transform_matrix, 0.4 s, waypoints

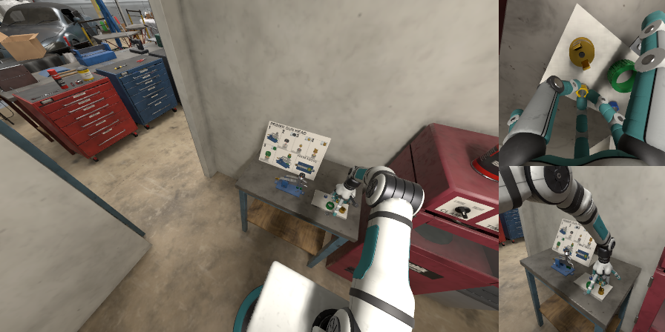R 725 -12 31, 0 0 -100, 37 93 0, 14, tips 0 -16 147, 107 -35 134, 9 13 147, -8 11 147, -108 -35 133. Base. Camera 14 224 922, 59 31 -74, 46 -89 0
matrix: -0.930 0.367 0.000 0.725 0.367 0.930 0.001 -0.012 0.000 0.001 -1.000 0.031; gripper: 0.014; thumb: 0.000 -0.016 0.147; index: 0.107 -0.035 0.134; middle: 0.009 0.013 0.147; ring: -0.008 0.011 0.147; little: -0.108 -0.035 0.133
base: 0.000 0.000 0.000

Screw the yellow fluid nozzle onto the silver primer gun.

matrix: -0.960 0.278 -0.001 0.725 0.278 0.960 0.000 -0.007 0.001 -0.001 -1.000 0.072; gripper: 0.000; thumb: 0.000 -0.008 0.143; index: 0.098 -0.032 0.140; middle: 0.005 0.006 0.144; ring: -0.005 0.007 0.144; little: -0.099 -0.032 0.139
